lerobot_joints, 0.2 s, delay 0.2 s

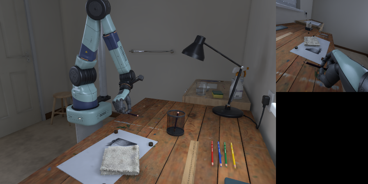R joints -78 26 34 139 100 -68 11, 88 325 60, 21 37 -90, 98 -13 17, 0, tips 17 36 106, 19 53 108, 7 44 66, -10 42 59, -22 40 54. Camera 814 726 392, -88 -41 -25, -42 91 -1
{"j1.pos": -77.6, "j2.pos": 26.4, "j3.pos": 33.9, "j4.pos": 139.4, "j5.pos": 100.0, "j6.pos": -68.2, "j7.pos": 10.9, "grip.pos": 0, "thumb_x.pos": 17.4, "thumb_y.pos": 35.6, "thumb_z.pos": 106.3, "index_x.pos": 19.4, "index_y.pos": 53.1, "index_z.pos": 107.9, "middle_x.pos": 6.7, "middle_y.pos": 44.0, "middle_z.pos": 66.4, "ring_x.pos": -9.7, "ring_y.pos": 42.0, "ring_z.pos": 58.9, "little_x.pos": -21.6, "little_y.pos": 40.2, "little_z.pos": 53.6}

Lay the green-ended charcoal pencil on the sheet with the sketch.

{"j1.pos": -59.8, "j2.pos": 28.5, "j3.pos": 25.4, "j4.pos": 129.1, "j5.pos": 90.0, "j6.pos": -49.3, "j7.pos": -6.5, "grip.pos": 0, "thumb_x.pos": 18.5, "thumb_y.pos": 41.8, "thumb_z.pos": 103.4, "index_x.pos": 19.4, "index_y.pos": 48.1, "index_z.pos": 104.9, "middle_x.pos": 6.7, "middle_y.pos": 45.0, "middle_z.pos": 64.4, "ring_x.pos": -9.9, "ring_y.pos": 43.2, "ring_z.pos": 56.0, "little_x.pos": -21.7, "little_y.pos": 41.5, "little_z.pos": 51.3}
